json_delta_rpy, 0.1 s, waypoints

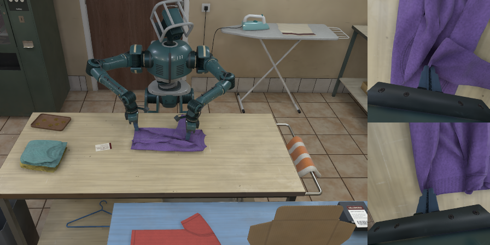R 477 -191 884, 0 15 -99, 100 4 0, 2. L 565 99 890, 0 -14 -99, -100 0 0, 3. Base. Camera 2000 -14 2050, -80 5 -59, 4 100 3

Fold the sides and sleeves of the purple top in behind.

{"right": {"position": {"x": 0.4, "y": -1.3, "z": 0.0}, "rotation": {"roll": -0.2, "pitch": 0.1, "yaw": -0.3}, "grip": 0.12}, "left": {"position": {"x": 0.0, "y": 0.2, "z": -0.2}, "rotation": {"roll": -0.1, "pitch": 0.0, "yaw": 0.2}, "grip": 0.13}, "base": {"forward": 0.1, "left": 0.2, "turn_left": 0.0}}
